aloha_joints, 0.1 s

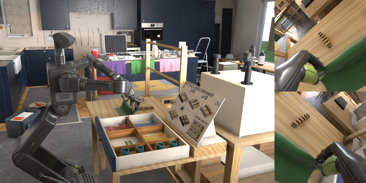R joints 89 32 -103 101 56 -70 81, 517 -99 72, -13 0 -99, 99 -4 -13, 0, tips 16 39 124, 24 51 125, 5 48 125, -10 43 56, -22 42 51. L joints 98 36 -117 100 63 -53 71, 529 142 68, -13 1 -99, -99 11 13, 0, tips 16 -41 123, 23 -53 125, 6 -52 124, -10 -43 56, -22 -42 51. Torso joints 376. Base. Camera -112 -1675 717, 37 89 -28, 92 -38 0
[1.719, 0.637, -2.041, 1.747, 1.101, -0.933, 1.231, 0.00, 0.016, -0.041, 0.123, 0.023, -0.053, 0.125, 0.006, -0.052, 0.124, -0.010, -0.043, 0.056, -0.022, -0.042, 0.051, 1.554, 0.562, -1.798, 1.771, 0.982, -1.218, 1.409, 0.00, 0.016, 0.039, 0.124, 0.024, 0.051, 0.125, 0.005, 0.048, 0.125, -0.010, 0.043, 0.056, -0.022, 0.042, 0.051, 0.376, 0.000, 0.000, 0.000]

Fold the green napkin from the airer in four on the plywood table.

[1.697, 0.604, -2.036, 1.671, 1.151, -0.919, 1.172, 0.00, 0.017, -0.054, 0.118, 0.022, -0.046, 0.122, 0.006, -0.046, 0.122, -0.010, -0.043, 0.056, -0.022, -0.042, 0.051, 1.551, 0.541, -1.809, 1.698, 1.027, -1.181, 1.360, 0.00, 0.017, 0.053, 0.119, 0.022, 0.043, 0.122, 0.005, 0.042, 0.121, -0.011, 0.043, 0.056, -0.021, 0.041, 0.051, 0.372, 0.000, 0.000, 0.000]
